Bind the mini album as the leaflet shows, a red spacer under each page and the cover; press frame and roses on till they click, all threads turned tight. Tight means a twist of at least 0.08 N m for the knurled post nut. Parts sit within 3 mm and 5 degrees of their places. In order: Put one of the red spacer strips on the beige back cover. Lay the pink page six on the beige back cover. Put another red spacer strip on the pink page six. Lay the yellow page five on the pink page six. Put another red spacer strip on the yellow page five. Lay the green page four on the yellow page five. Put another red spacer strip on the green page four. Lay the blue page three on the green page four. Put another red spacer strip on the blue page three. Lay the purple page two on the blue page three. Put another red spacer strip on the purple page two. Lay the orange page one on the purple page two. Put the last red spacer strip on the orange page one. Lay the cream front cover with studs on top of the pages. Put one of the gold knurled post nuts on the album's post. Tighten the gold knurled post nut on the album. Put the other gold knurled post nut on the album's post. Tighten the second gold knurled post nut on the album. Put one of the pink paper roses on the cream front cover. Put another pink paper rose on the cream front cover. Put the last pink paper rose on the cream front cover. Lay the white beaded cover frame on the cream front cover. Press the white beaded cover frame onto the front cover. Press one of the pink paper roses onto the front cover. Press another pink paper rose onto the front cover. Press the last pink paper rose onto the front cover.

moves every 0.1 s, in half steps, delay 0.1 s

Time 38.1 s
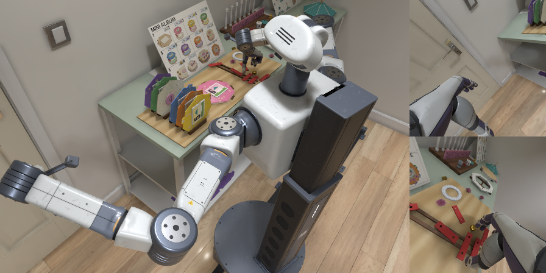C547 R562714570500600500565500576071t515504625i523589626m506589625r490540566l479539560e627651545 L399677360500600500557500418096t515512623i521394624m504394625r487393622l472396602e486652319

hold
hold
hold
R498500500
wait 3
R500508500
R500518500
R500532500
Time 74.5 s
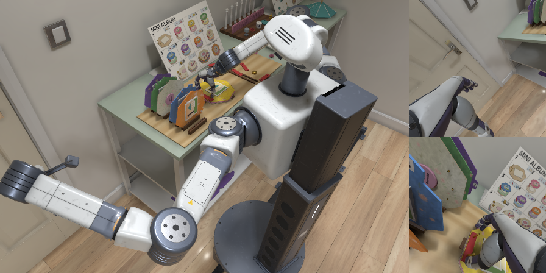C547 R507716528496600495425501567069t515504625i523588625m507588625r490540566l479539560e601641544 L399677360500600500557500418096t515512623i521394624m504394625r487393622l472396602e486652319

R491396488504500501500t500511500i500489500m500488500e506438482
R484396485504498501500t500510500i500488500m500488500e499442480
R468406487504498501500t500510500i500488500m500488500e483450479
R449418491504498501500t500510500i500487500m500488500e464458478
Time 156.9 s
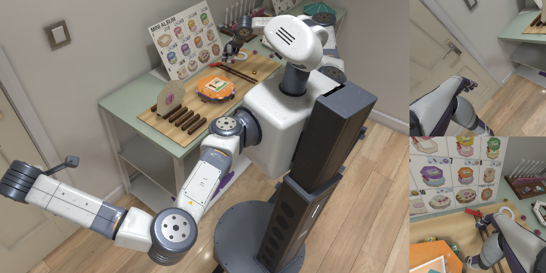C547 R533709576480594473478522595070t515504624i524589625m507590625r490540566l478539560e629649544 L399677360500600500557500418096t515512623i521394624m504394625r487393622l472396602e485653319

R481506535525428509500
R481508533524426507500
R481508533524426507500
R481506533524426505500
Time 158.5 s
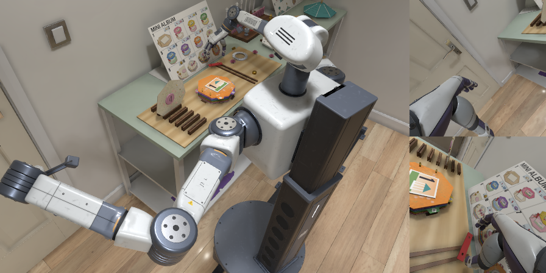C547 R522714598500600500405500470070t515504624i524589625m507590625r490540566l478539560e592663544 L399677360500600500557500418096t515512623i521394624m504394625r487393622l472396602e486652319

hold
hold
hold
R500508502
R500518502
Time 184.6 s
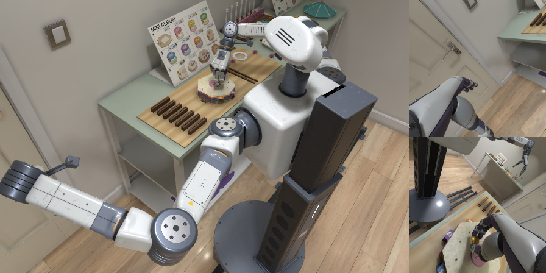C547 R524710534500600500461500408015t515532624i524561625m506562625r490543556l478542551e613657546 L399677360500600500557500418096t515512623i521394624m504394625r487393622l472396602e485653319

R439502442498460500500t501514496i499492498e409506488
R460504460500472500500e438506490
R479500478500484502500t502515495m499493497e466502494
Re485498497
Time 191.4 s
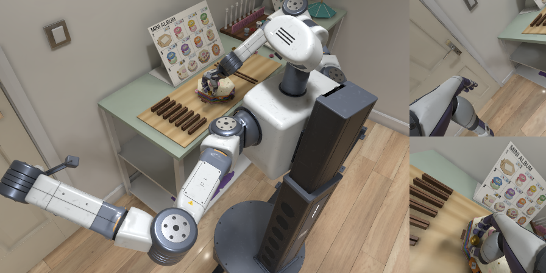C547 R513716523501600500430501572027t515526624i524567625m506568625r490540566l479539559e597630540 L399677360500600500557500418096t515512623i521394624m504394625r487393622l472396602e486652319

R500500502499408502500e544476496
R499500502499426502500
R499498502499440502500
R499500502500448500500e503496497
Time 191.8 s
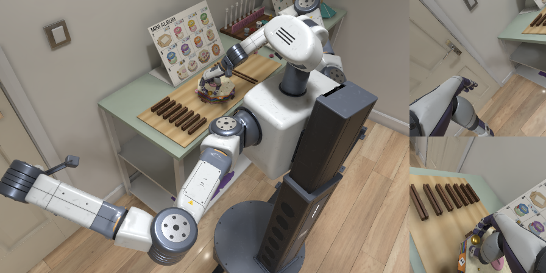C547 R513716523500600500401500512027t515526624i524567625m506568625r490540566l479539559e607626540 L399677360500600500557500418096t515512623i521394624m504394625r487393622l472396602e486652319

R497498503500450500500e518536514
R499500502500446500500e532588532
R500500500500438500500e533620535
R502502501500432502500e521628528
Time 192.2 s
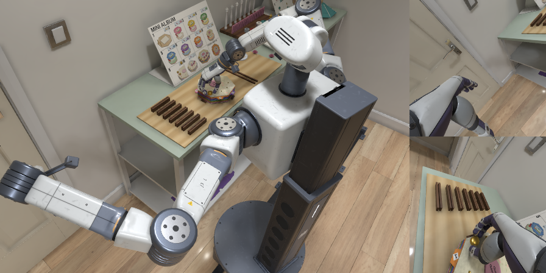C547 R513715523501600500403501477027t515526624i524567625m506568625r490540566l479539559e611639544 L399677360500600500558500418096t515512623i521394624m504394625r487393622l472396602e485652319

R500500500500426502500e498618517
R500500502500410500500e471602509
R500500500500394500500
R498500500500386500500
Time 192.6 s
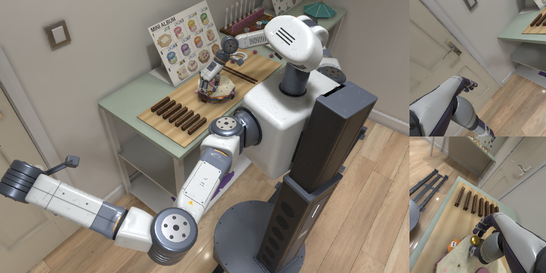C547 R513716524500600500422500437027t515526624i524567625m506568625r490540566l479539559e610656546 L399677360500600500557500418096t515512623i521394624m504394625r487393622l472396602e485652319

R498500499500396500500t500504500i500496500m500495500e407518489
R497500497500424500500
R498500499500456500500t500504500i500496500m500495500
R500500500502482500500t500504500i500496500m500495500
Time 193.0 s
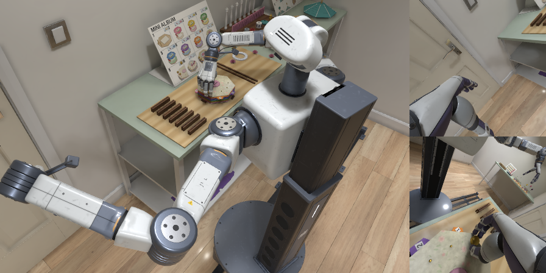C547 R513716523500600499478499403021t515529624i524564625m506564625r490540566l479539559e595662545 L399677360500600500557500418096t515512623i521394624m504394625r487393622l472396602e485653319

R500500500502494500500t499499500i500496500m500495500
Ri500496500m500495500
R500500500500516500500t500504499i500499500m500499499
R500502502500556500500t501511498i499497499m500497498r500500498l500500499
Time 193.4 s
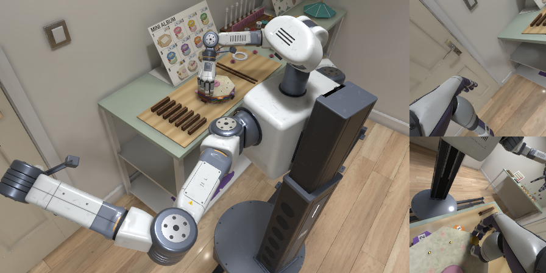C547 R513715523500600500486500401017t515528625i524561625m506560626r490540566l479539559e592662544 L399677360500600500557500418096t515512623i521394624m504394625r487393622l472396602e485653319

R500502502500594500500t501517496i498494498m500495497r500500497l501500497e581482514
R502500501500612500500t501512497i499495498m500495498
R500498500500608500500t501512496i499494497m500494497r500500497l501500497
R500498498500596502500t502513496i499492497m500493497r500500497e562444500
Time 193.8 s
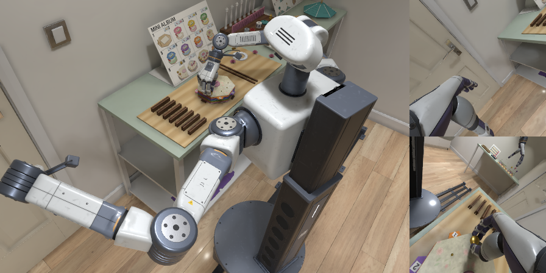C547 R513716523501600500439501421014t514532624i524561625m506560625r490540564l479539557e605659546 L399677361500600500557500418096t515512623i521394624m504394625r487393622l472396602e485652319

R500498498500586502500t503515495r500500497l500500498
R500498498500578502500t502510497i499495499m500496498r500500497l500500498
R500498498498574500500t502511497m500495498r500500497l500500498
R500498498498570500500t503513496i498494498l500501498e501470496
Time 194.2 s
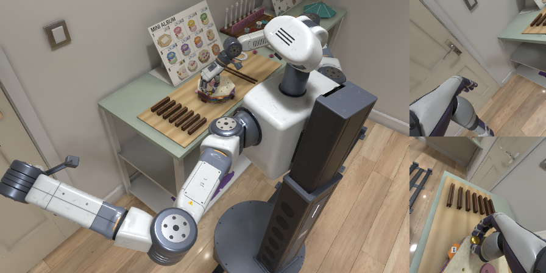C547 R513716523500600501405500469013t514532624i524560625m506559625r491540560l479539554e613648546 L399677360500600500557500418096t515512623i521394624m504394625r487393622l472396602e485653319

R500500498500572498500t503515495i498493497m500493497r499501498e499514502
R500500498500582500500t503516495i498492497l500501499e489534505
R500498498500590500500l500501499
R498498499502602500500r500501499
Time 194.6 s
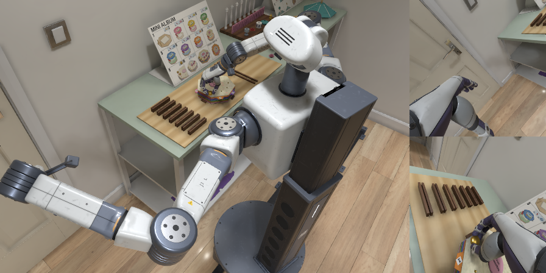C547 R513716523500600499403500525013t514532624i524560625m506559625r490541558l479540552e612649546 L399677361500600500557500418096t515512623i521394624m504394625r487393622l472396602e485653319

R498498499502610500500
R496498501502616500500e402506492
R496498501500616500500t504515495m499493497r500501499l500501499
R496498501501616498500e388510477
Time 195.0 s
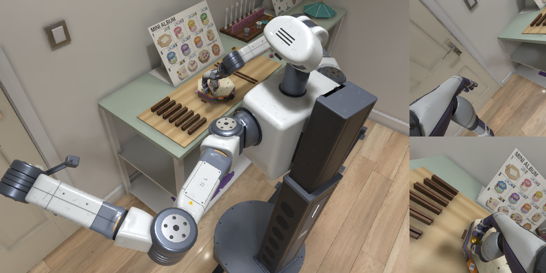C547 R513716523499600499436500577013t514532624i523560625m506559625r490541557l478541551e601651545 L399677360500600500557500418096t515512623i521394624m504394625r487393622l472396602e485653319

R498498499501616498500e390496468
R498498499501616496500e392462458
R498498500500616498500e405452454
R498498500500616498500e417454454
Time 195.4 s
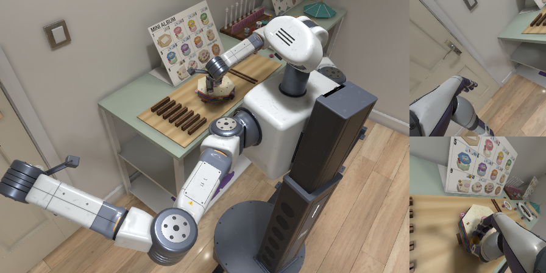C547 R513716523499600500507501600013t514532624i523560625m506559625r490542556l478542551e580649540 L399677360500600500557500418096t515512623i521394624m504394625r487393622l472396602e485653319

R500498500500614498500t503514496i499494498m500494498r500501500e427456451
R498496500499594496500t501506498i500497499m500498499e445464459
R498496500500564498500t500499500i500501500m500501500r500499500
R498498500500532498500t500497500i500503500m500502500r500499500
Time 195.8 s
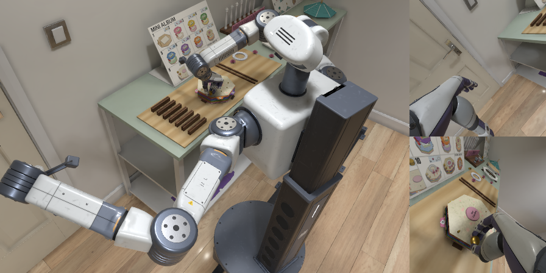C547 R513716523499600500572500570014t514531624i524560625m505559625r490543556l478542551e567640531 L399677360500600500558500418096t515512623i521394624m504394625r487393622l472396602e486652319

R500498500t501496500i500504500m500504500
R500498498500504498500t501496500i500504500
Ri500502500
R500500498t501499500i500502500m500503500r500498502l500499501
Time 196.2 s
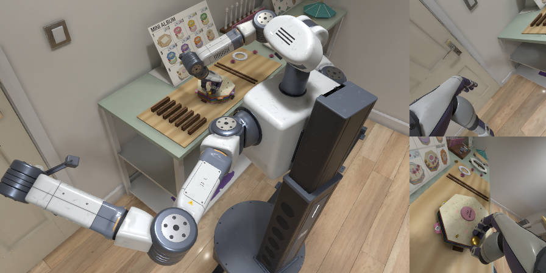C547 R513716523500600500581500559022t514527624i524565625m505564625r490542556l478542551e565641530 L399677360500600500557500418096t515512623i521394624m504394625r487393622l472396602e485652319

R500500500498488500500m500503500r500499506l501498505
R500500500498448500500i500502500m501503500r500499505l500498504e515480505
R500500500500410500500l501499506
R502500500500390500500i500501501r500500502
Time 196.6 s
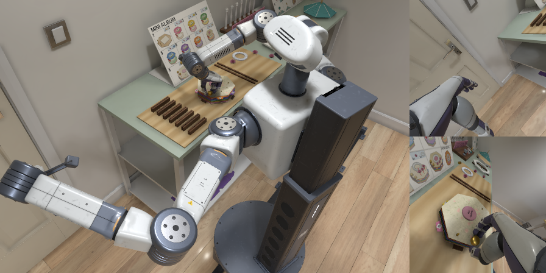C547 R512716523500600500567500574026t515526624i524567625m506567625r490540561l478540555e568638531 L399677361500600500557500418096t515512623i521394624m504394625r487393622l472396602e485652319

R502500500500386500500r500500502l500500504e558466521
R502500500500386500500r500500502l500500502
R500500500500386500500r500500502e581476528
R500500500500386500500r500500502
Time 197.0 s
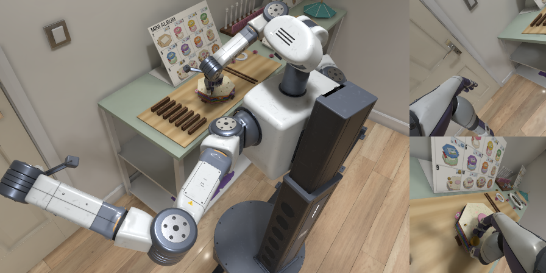C547 R512716523500600500507500600027t515526624i524568626m506568625r490540564l478539559e577633534 L399677360500600500557500418096t515512623i521394624m504394625r487393622l472396602e485653319

R500500500500386500500e599492530
R502500500500388500500r500500501e602496525
R502498500499388502500
R500500500499392502500e585496511
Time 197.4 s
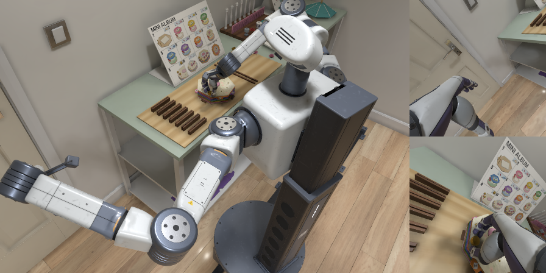C547 R513716523501600500436500577027t515526624i524568626m506568625r490540565l479539559e595631540 L399677360500600500557500418096t515512623i521394624m504394625r487393622l472396602e486652319

R500500502498400500500
R499500502498418500500e522464489
R499498502498434500500
R497498503500446502500e505488497
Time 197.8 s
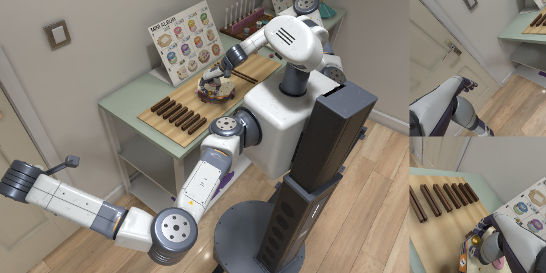C547 R513716523501600500401501515027t515526624i524568626m506568625r490540566l479539559e606626540 L399677360500600500557500418096t515512623i521394624m504394625r487393622l472396602e486652319

R497498503500448502500e518536514
R499500502500444502500e532584530
R500502502500438500500e534612533
R502502501500432500500e519622526
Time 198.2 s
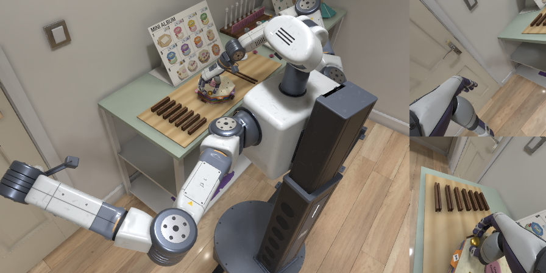C547 R512716523500600500402500479027t515526624i524568626m506568625r490540566l479539559e611639544 L399677360500600500557500418096t515512623i521394624m504394625r487393622l472396602e486652319

R500500500500426500500e500626518
R500500502500410500500
R500500502500394500500
R498500500500386500500
